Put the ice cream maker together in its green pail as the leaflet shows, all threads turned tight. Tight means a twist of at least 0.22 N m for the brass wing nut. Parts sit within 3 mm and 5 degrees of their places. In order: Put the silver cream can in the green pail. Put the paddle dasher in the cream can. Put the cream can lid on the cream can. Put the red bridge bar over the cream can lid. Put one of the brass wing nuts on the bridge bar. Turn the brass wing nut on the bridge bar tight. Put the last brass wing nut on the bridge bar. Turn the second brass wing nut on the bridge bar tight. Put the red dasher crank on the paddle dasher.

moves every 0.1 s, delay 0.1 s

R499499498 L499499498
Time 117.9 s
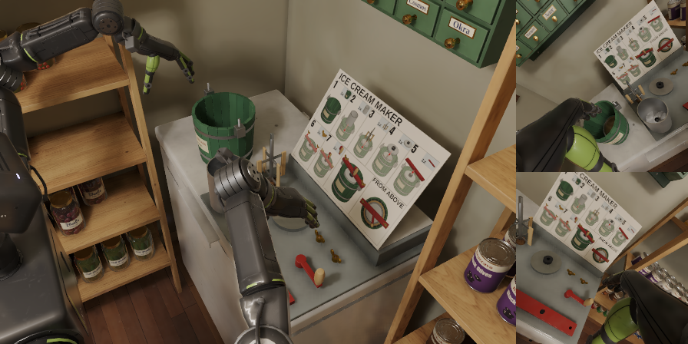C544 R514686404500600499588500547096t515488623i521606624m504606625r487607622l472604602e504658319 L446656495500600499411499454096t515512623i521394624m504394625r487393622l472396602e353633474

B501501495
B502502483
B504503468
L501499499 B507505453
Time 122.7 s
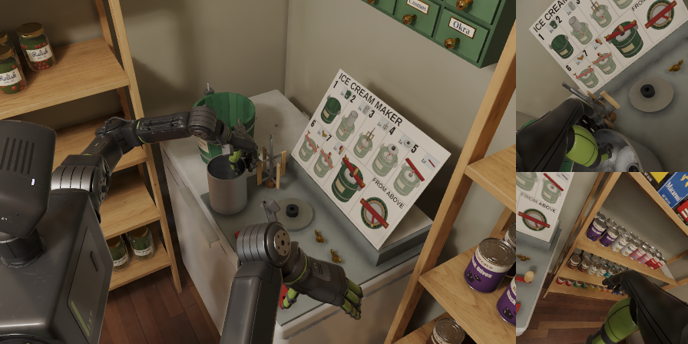C544 R529686360500600499600500507096t515488623i521606624m504606625r487607622l472604602e486658286 L492720484500600500412500452018t516471624i521438626m504438625r488437622l472434609e402699494

Lt499496500i500506500m500505500r500505500l500506500
Lt499496500i500506500m500505500r500505500l500506500
Lt500496500i500506500m500505500r500505500l500506500
Lt500496500i500505500m500503500r500506500l500506500
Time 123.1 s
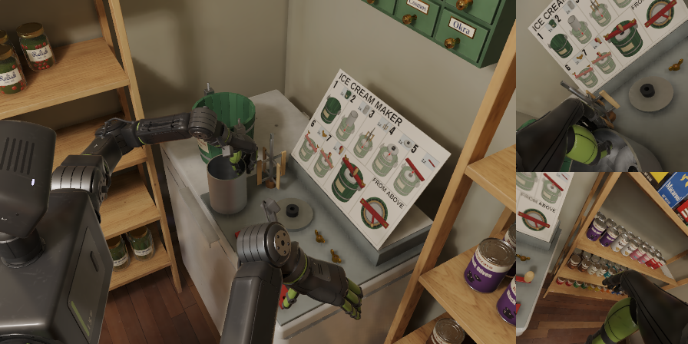C544 R529686360500600499600500507096t515488623i521606624m504606625r487607622l472604602e486658286 L492720484500600500412500452007t515467624i521445626m504444626r488444622l472442610e402699494

Lt500495500m500500499
Lt500495500i500502499
Lt500495500m500499500
Lt501495498i500506498m500501500r500505499l501504500
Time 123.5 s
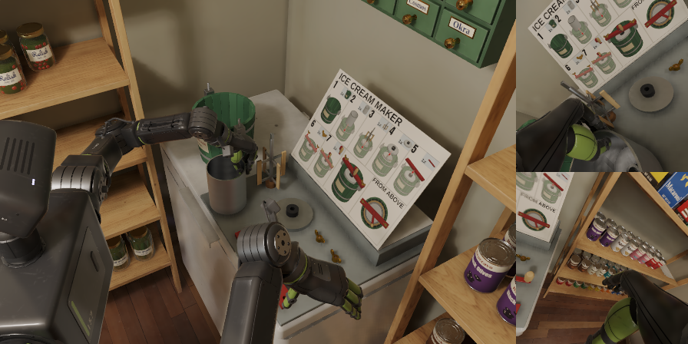C544 R529686360500600499600501507096t515488623i521606624m504606625r487607622l472604602e486658286 L492720484500600500412500452001t515462624i521448626m504445625r487448622l472447610e402699494

Lt502482492i499514495m500505498r501504498
Lt504471485i498520491m500508496r501505497
Lt503476489i497516493m500505497r501504498
Lr500503499
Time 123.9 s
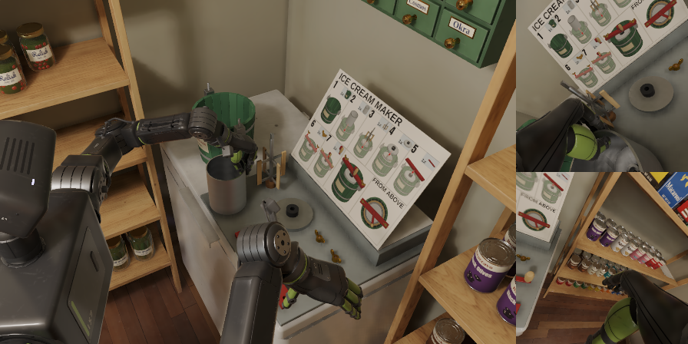C544 R529686360500600499600500507096t515488623i521606624m504606625r487607622l472604602e486658286 L492720484500600500412500452000t515460624i522450626m504447624r488450621l473450610e402699494

L499497499m501504498
L499495499
L500489499t501476489i492515493r501503499
L500479499
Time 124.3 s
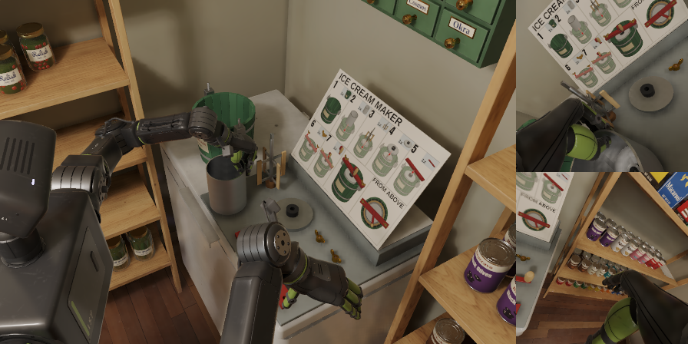C544 R529686360500600499600500507096t515488623i521606624m504606625r487607622l472604602e486658286 L492719484500600500412500452000t517460624i527451625m504447624r487450622l473451610e402698495

L499470499t502474488i493517492m500505498r501505498
L498464499t503471486i494519491
L499454498t504468483i495522489m500506497
L499443498t505466482i497523489m500506497
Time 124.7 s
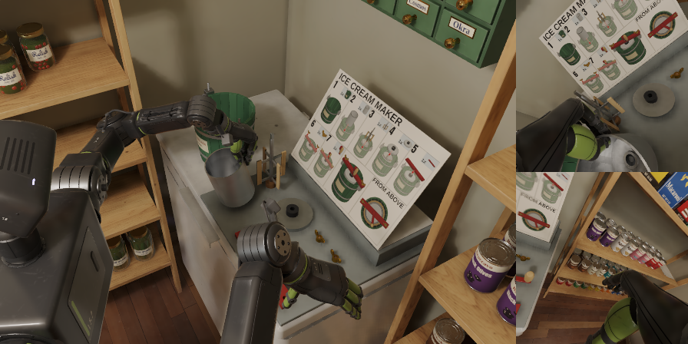C544 R529686360500600499600501507096t515488623i521606624m504606625r487607622l472604602e486658286 L492709484500600500412500452000t515460624i522449626m504447624r488452621l473451610e404691497

L498435499e493420504
L497433499e488416496
L498434502
L497435512499499500500
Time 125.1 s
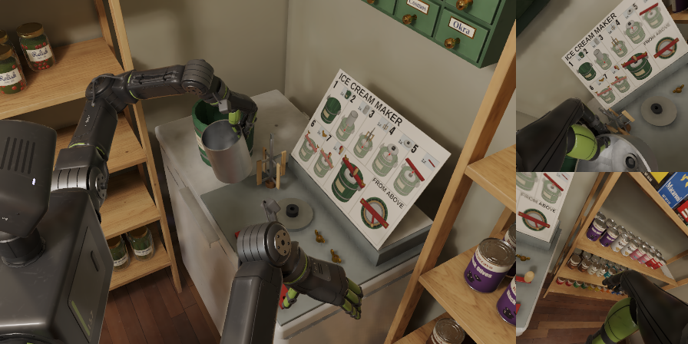C544 R529686360500600499600500507096t515488623i521606624m504606625r487607622l472604602e486657286 L492684484500600500412500452000t514461624i521450626m504448624r488452621l473451610e403661498

L495450526499498501500
L492471546499496502500
L490487560498495502500
L489495564498495502500
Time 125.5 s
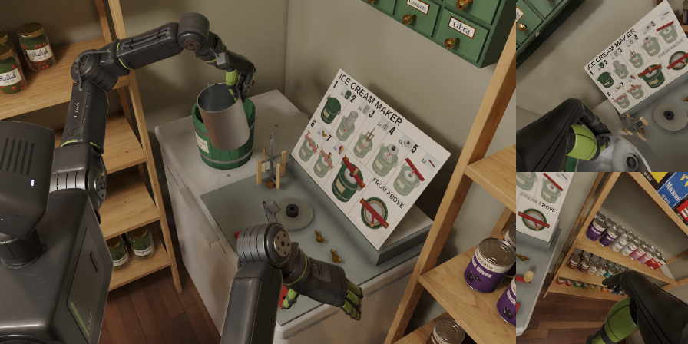C544 R529686360500600499600500507096t515488623i521606624m504606625r487607622l472604602e486657286 L490663496499600499414498449000t514461624i521450626m504448624r488452621l473451609e401646495

L489498563499495503500
L489498562500495503500
L490498560500494503500
L491501557500495503500
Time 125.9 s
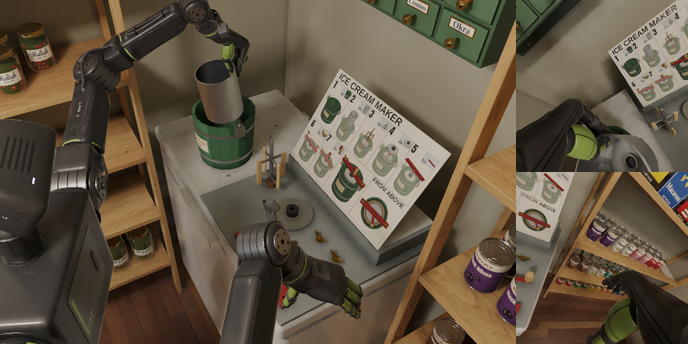C544 R529686360500600499600500507096t515488623i521606624m504606625r487607622l472604602e486658286 L485662527495600495419493442000t514461624i521450626m504448624r488452621l473451609e404645494

L492508546500496502500
L494516528500497501500
L497516512
Lt507465481m501505498
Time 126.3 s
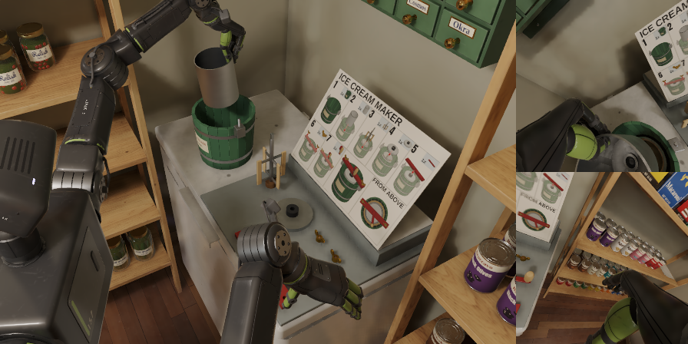C544 R530686360500600499600501507096t515488623i521606624m504606625r487607622l472604602e486658286 L483667544493600494422491438000t514461624i521450626m504448624r488452621l473451609e408645494

hold
hold
L498498498
hold
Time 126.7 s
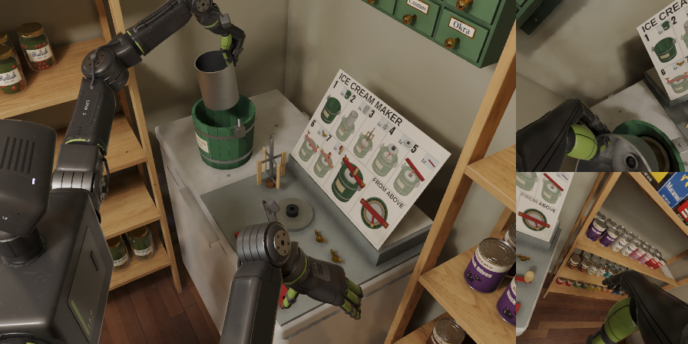C544 R529686360500600499600500507096t515488623i521606624m504606625r487607622l472604602e486658286 L483668545494600494422491438000t515461624i521450626m504448624r488452621l473451609e407645494

L498499499
L498499498500500501500
hold
hold
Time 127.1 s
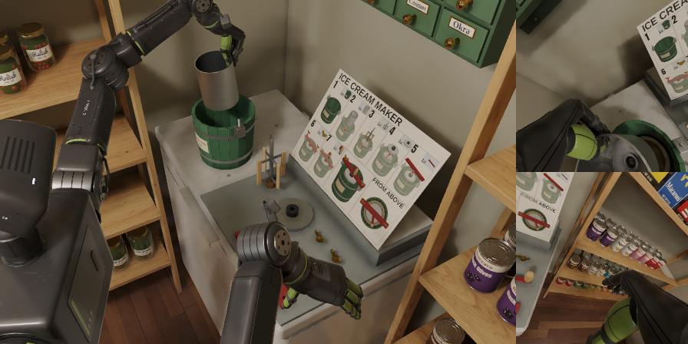C544 R529686360500600499600501507096t515488623i521606624m504606625r487607622l472604602e486658286 L483669545493600494422491438000t515461624i521450626m504448624r488452621l473451609e407645494

hold
L497509497500500497500
L497522496500500494500
L498535497
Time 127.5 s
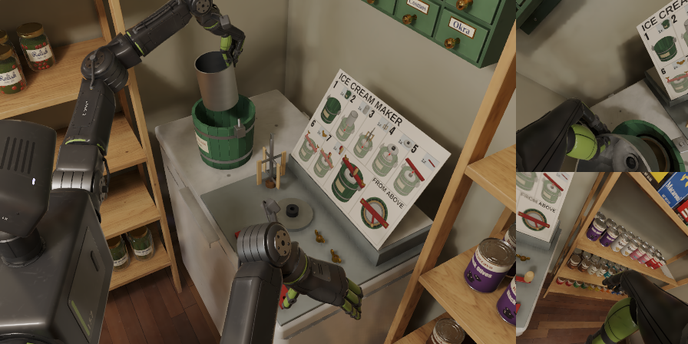C544 R530686360500600499600501507096t515488623i521606624m504606625r487607622l472604602e486658286 L483672544496600495422494438000t515461624i521450626m504448624r488452621l473451609e404653497

L498541498
L499544497
L500543496e510565500
L499543497e510559495
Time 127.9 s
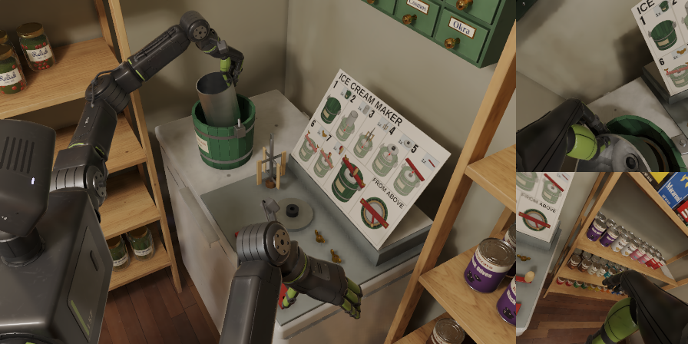C544 R529686360500600499600500507096t515488623i521606624m504606625r487607622l472604602e486658286 L483690544499600495422496438000t515461624i521450626m504448624r488452621l473451609e405677499

L498544498e504545493
L498537498e499531493
L498529498e498522494
L498520499m500504499e498513496
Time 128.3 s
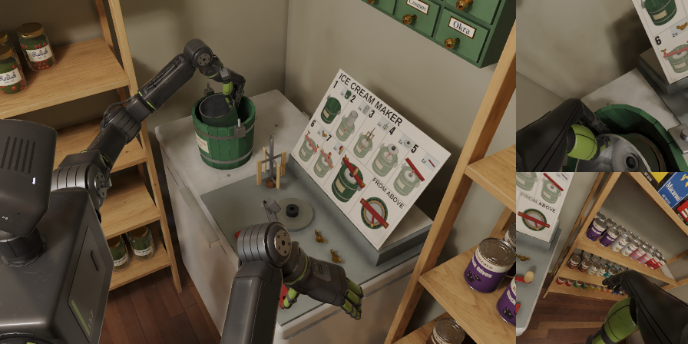C544 R529686360500600499600501507096t515488623i521606624m504606625r487607622l472604602e486658286 L483706544499600495422496438000t515461624i521450626m504448624r488452621l473451609e407691497

L499513498500500499500e498510497
L501508499503500496500
L502506500506500493500
L502507500508501489500
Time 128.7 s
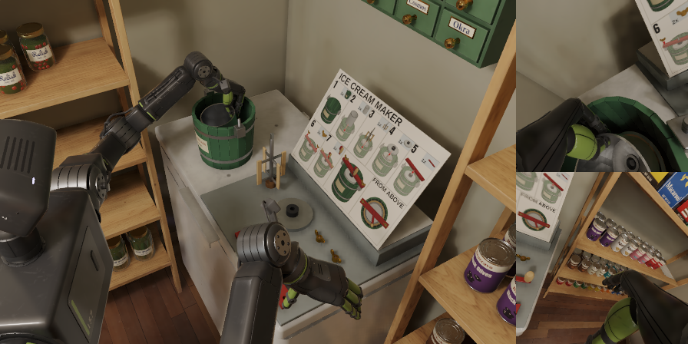C544 R529686360500600499600500507096t515488623i521606624m504606625r487607622l472604602e486657286 L483714544502600497422499438000t515461624i521450626m504448625r488452621l473451609e405698495

L502509501509500486500
L501509501508500488500i498523488m501505497
L500507500506500491500
L500504499503500495500
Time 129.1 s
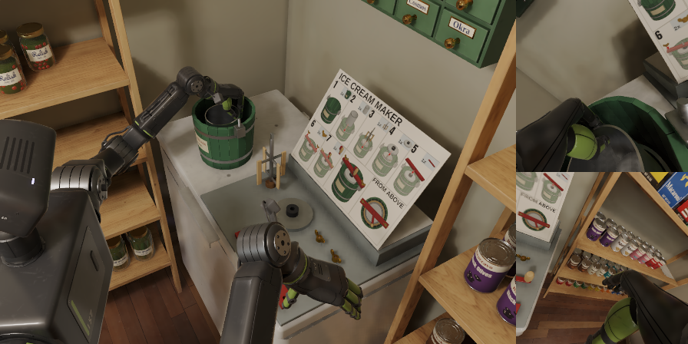C544 R529686360500600499600501507096t515488623i521606624m504606625r487607622l472604602e486657286 L485717546520598509423521439000t515459623i521449626m504447625r487451622l473451609e402711489

Lt507469483i498525488
L499501498
hold
L499502498500500499500t505476488i498520491m500505497r501504498
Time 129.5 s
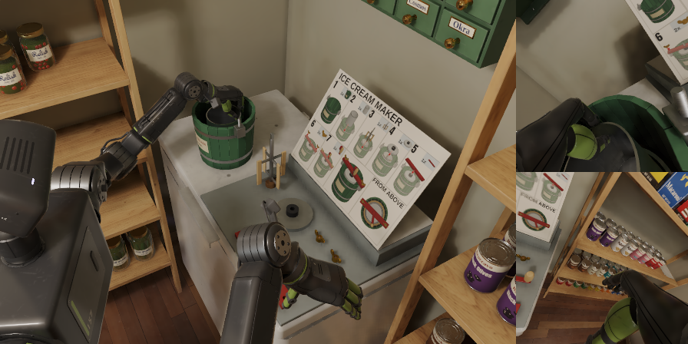C544 R529686360500600499600500507096t515488623i521606624m504606625r487607622l472604602e486657286 L486717546524596512424526440000t515458623i521448626m505446625r487450622l473451609e402713488

Lt502491497i499507498m500502499r500501499
Lt500501500i500499500m500499500r500499500l500499500
Lt500503500i500495501m500497500r500497500l500496500
Lt500505500i500495500m500495500r500496500l499495500
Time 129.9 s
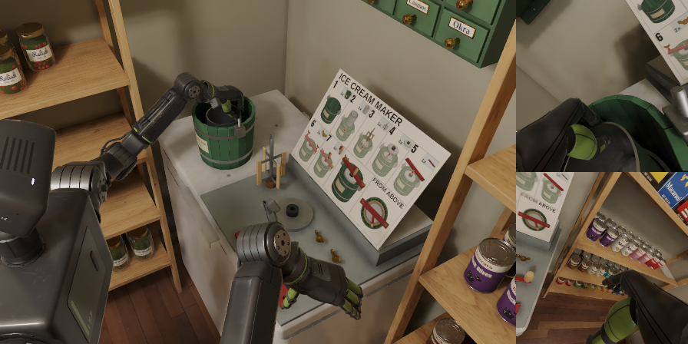C544 R529686360500600499600500507096t515488623i521606624m504606625r487607622l472604602e486657286 L486717546524596512425527440000t515459623i521446627m504445625r487449622l473451609e402714487

Lt500509501i500490500m500492500r499489500l499485501
Lt500506501i500492499m500492500r500489499l500489500
Li500497499m500492501r501493500l501495499
L501496500i500501499r501499500l500499499
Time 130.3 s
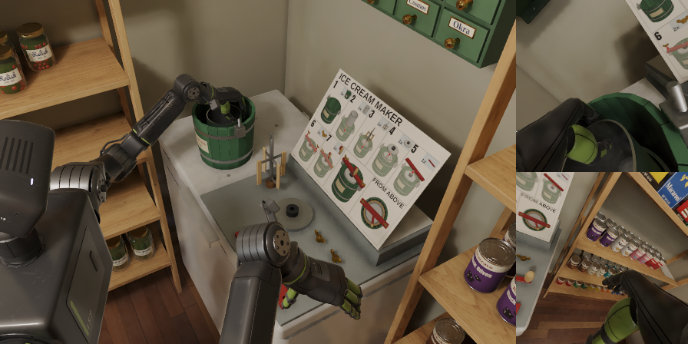C544 R529685360500600499600500507096t515488623i521606624m504606625r487607622l472604602e486657286 L485718546524596512425527440013t515467624i521437626m504441624r487439622l472438610e401714487

L501488501m500493501l500499500
L501478500i500501500m499493501
L502467500i500501500
L501463500
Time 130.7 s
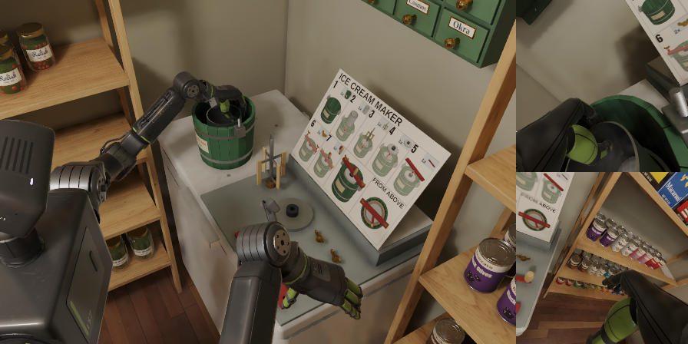C544 R529686360500600499600500507096t515488623i521606624m504606625r487607622l472604602e486657286 L485713546525596512425527440016t515468624i521438626m504435625r488438622l472436609e403711489

L499470499m500502500
L498478499m500505500
L498488499m501505500
L499494499
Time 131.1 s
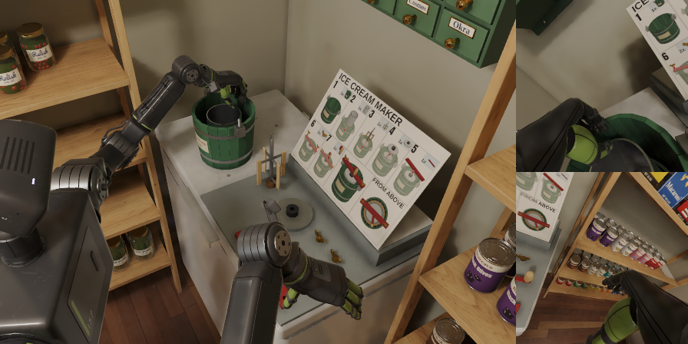C544 R529686360500600499600501507096t515488623i521606624m504606625r487607622l472604602e486657286 L486703546524596512425527440015t515468624i521439626m504436625r488438622l473436609e404706492

hold
Lm500501500
hold
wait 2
L500498498
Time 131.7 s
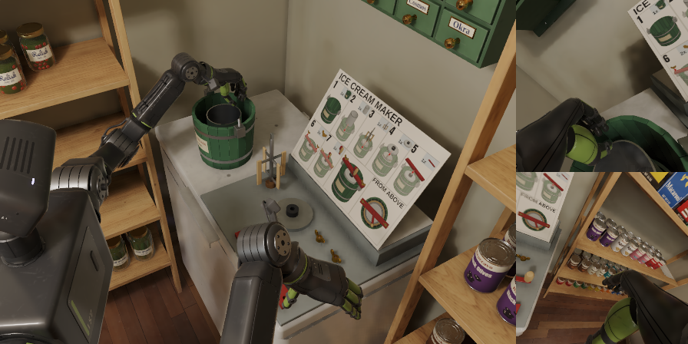C544 R529686360500600499600500507096t515488623i521606624m504606625r487607622l472604602e486657286 L486702546524596512425527440014t515468624i521439626m504439625r488438622l473436609e404705492

hold
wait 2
Lt500501500i500498500
Lt500510502i499487502m500507494r500505497l500501499
Lt500526502i497471502m501518476r502518484l504512494
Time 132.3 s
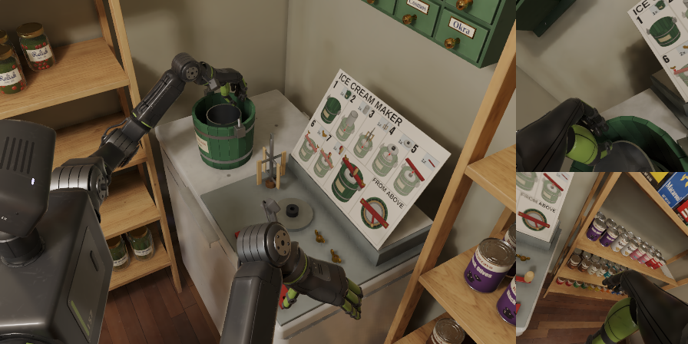C544 R529686360500600499600500507096t515488623i521606624m504606625r487607622l472604602e486657286 L486702546524596512425527440015t515469624i521437626m504439625r488438621l473436609e404705492

Lt500537500i496466500m501515461r502523465l506522479
Lt500533497i495471496m501507462r502516457l506523462
Lm501500476r500503466l501511461
Lm501500489r500497482l500501475
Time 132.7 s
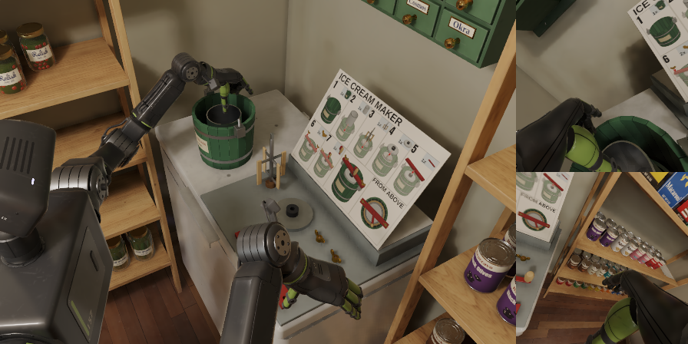C544 R529686360500600499600500507096t515488623i521606624m504606625r487607622l472604602e486657286 L486702546524596512425527440068t515509624i516397625m506456579r490462574l479463570e404705492

Lt500503499l501499492
Lr500499497l501500498
L499492498t500488501i500512501l500499498
L500479496t500484501l500499498
